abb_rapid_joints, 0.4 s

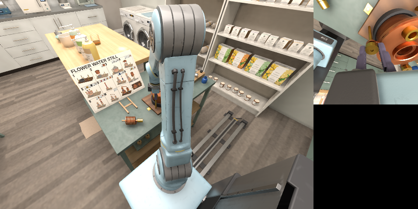R joints 30 15 1 125 -13 47 -90, 388 -188 138, 0 0 -100, 75 -66 0, 27. Torso joints 418. Base. Camera 0 134 643, 51 -43 -75, -65 -76 0
MoveAbsJ [30.3,14.6,0.7,125.1,-12.6,46.9,-90.4], vmax, fine, tool0;
g_MoveTo 26.6;
Set_torso [417.9];
Set_base [0.0,0.0,0.0];

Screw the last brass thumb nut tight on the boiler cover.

MoveAbsJ [21.0,15.5,-8.7,123.9,-9.0,47.5,-45.3], vmax, fine, tool0;
g_MoveTo 0.0;
